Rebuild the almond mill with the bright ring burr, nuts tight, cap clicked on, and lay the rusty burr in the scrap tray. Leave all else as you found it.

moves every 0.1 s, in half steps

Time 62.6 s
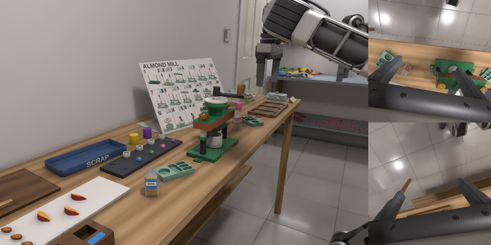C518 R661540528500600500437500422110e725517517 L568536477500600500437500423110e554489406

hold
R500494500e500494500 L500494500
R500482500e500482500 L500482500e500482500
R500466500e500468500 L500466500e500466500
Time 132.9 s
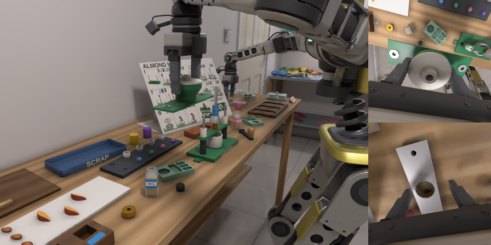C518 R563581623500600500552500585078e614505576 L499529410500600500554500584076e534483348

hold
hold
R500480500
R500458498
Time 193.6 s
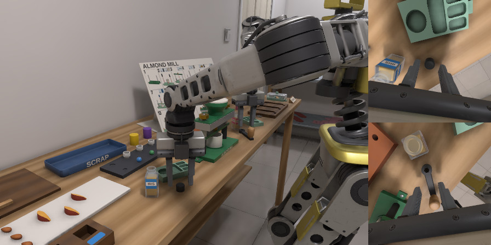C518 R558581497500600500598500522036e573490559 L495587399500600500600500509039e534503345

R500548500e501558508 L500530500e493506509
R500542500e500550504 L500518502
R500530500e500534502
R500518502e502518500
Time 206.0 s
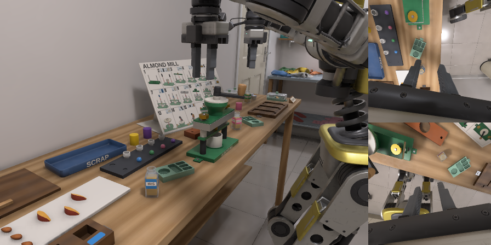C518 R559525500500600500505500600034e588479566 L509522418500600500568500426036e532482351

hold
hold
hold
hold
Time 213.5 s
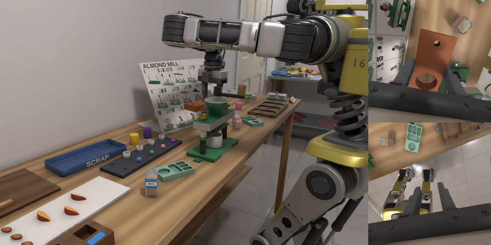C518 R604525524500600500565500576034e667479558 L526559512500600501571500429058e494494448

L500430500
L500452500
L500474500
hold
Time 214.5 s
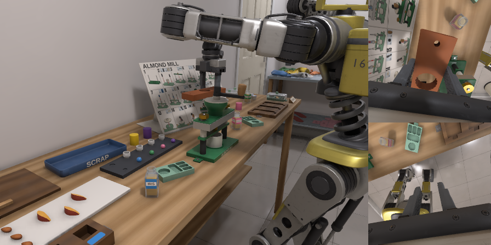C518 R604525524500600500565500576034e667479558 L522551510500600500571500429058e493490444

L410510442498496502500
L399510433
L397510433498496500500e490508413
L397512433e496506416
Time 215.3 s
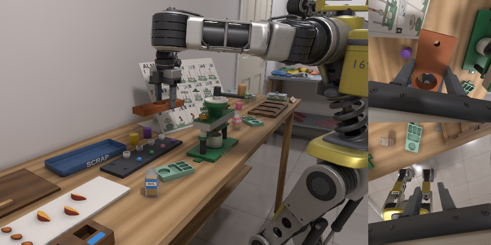C518 R604525524500600500565500576034e667479558 L480557482500600500574500433058e491496411

L397512433498496500500
L395510433
L396510435498496502500e505500484
L398510435e501500494
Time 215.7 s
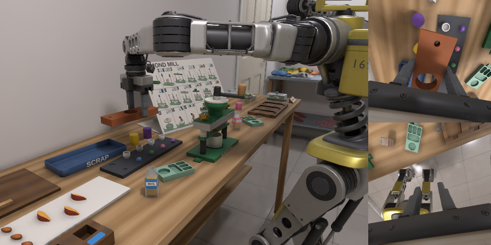C518 R604525524500600500565500576034e667479558 L457561467500600500576499434058e492498404

L398510435500498502500e498502504
L398512435500496502500e494506519
L402514439e491506533
L426532455498498502500
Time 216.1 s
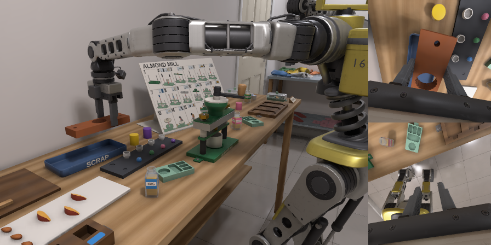C518 R604525524500600500565500576034e667479558 L435564453500600500577500436058e491499408

L451548472
L477552490
L494542499
L500522502
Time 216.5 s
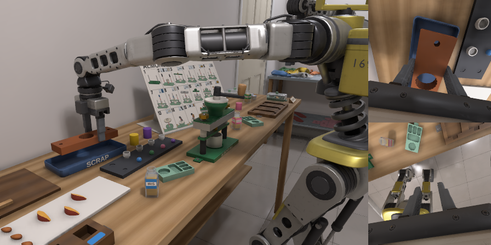C518 R604525524500600500565500576034e667479558 L429575448500600500577500436058e490503414

hold
hold
hold
hold
L500510502
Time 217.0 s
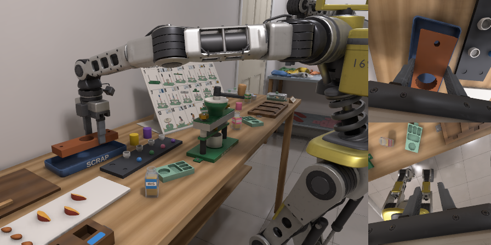C518 R604525524500600500565500576034e667479558 L429576449500600500577500436058e490504414

L498526502
L498534500
L498534498
L500530500
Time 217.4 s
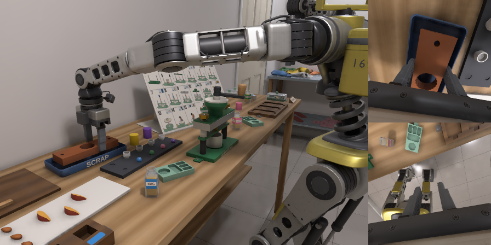C518 R604525524500600500565500576034e667479558 L429582449500600500577500436058e490507417

L500526500
L500514500
hold
hold
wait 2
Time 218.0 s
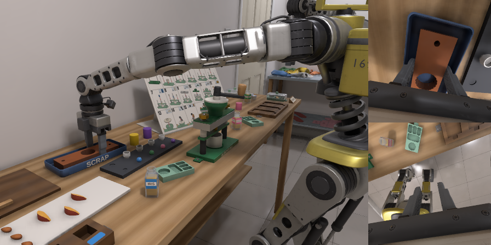C518 R604525524500600500565500576034e667479558 L429587449500600500577500436058e490509418

L500500500500500500510
L500500500500500500508
hold
hold
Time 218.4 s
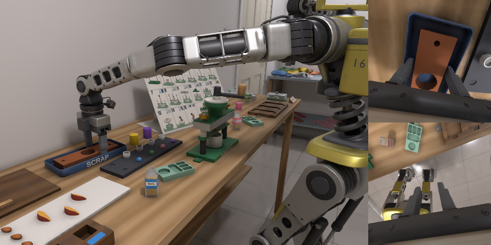C518 R604525524500600500565500576034e667479558 L429587449500600500577500436066e490509418

L500492500
L500474500
L500454498
L500436500
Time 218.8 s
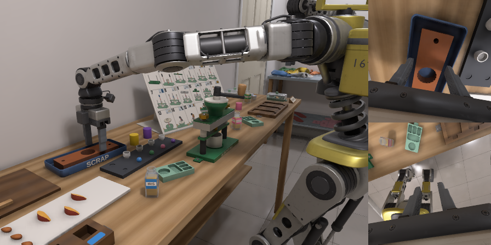C518 R604525524500600500565500576034e667479558 L429582449500600500577500436066e490507416

L506420499
L514408499
L531406491
L553410487
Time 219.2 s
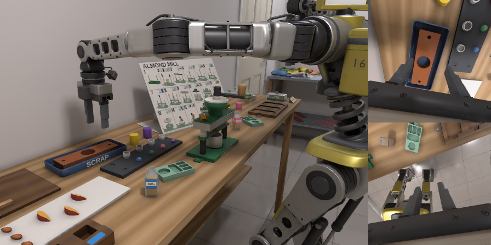C518 R604525524500600500565500576034e667479558 L433561448499600500577501436066e491499407

L569416484
L577420483
L581422481
L581420483
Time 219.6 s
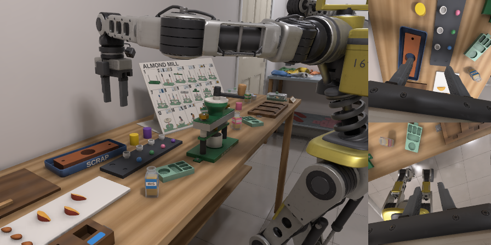C518 R604525524500600500565500576034e667479558 L448545445499600500577501436066e496497391

L569430484
L551450489
L532470493
hold
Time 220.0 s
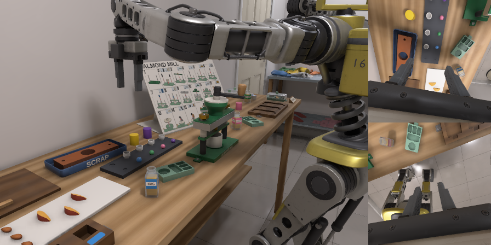C518 R604525524500600500565500576034e667479558 L459533442499600500577501436066e500498385

hold
L500502502
hold
hold
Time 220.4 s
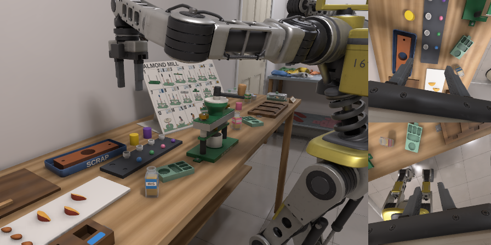C518 R604525524500600500565500576034e667479558 L459534442500600500577500436066e500498385

L500500500
hold
hold
hold
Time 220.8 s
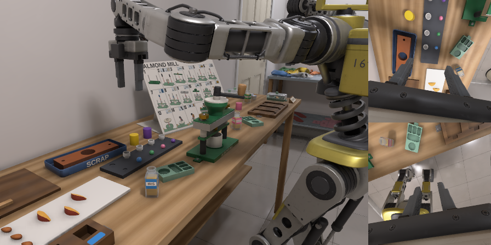C518 R604525524500600500565500576034e667479558 L459534442500600500577500436066e500498385

hold
hold
hold
hold
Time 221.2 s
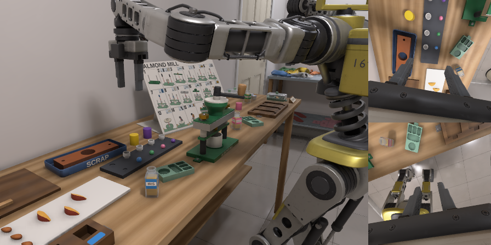C518 R604525524500600500565500576034e667479558 L459534442500600500577500436066e500498385

done
